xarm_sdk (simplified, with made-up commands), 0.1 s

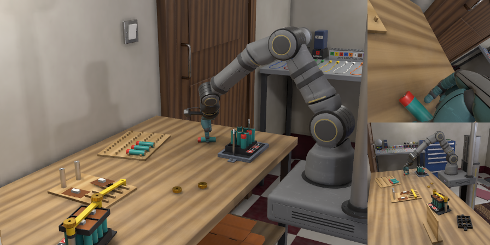R 517 -111 17, -3 -2 -100, 49 -87 0, 20, tips 12 17 104, 13 62 105, 5 37 60. Base. Camera -227 1263 573, 50 -81 -30, -86 -52 -3
arm.set_servo_cartesian([517.3, -110.7, 17.0, 179.9, 1.8, 29.1])
arm.set_gripper_position(212)
arm.move_thumb(12.3, 16.5, 104.3)
arm.move_index(12.9, 61.7, 105.2)
arm.move_middle(5.4, 36.8, 60.2)
base.move(0.0, 0.0, 0.0)

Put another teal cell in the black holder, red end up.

arm.set_servo_cartesian([518.0, -109.9, 17.5, 179.8, 10.6, 29.1])
arm.set_gripper_position(217)
arm.move_thumb(12.5, 16.3, 104.3)
arm.move_index(13.0, 61.6, 105.2)
arm.move_middle(5.4, 36.7, 61.5)
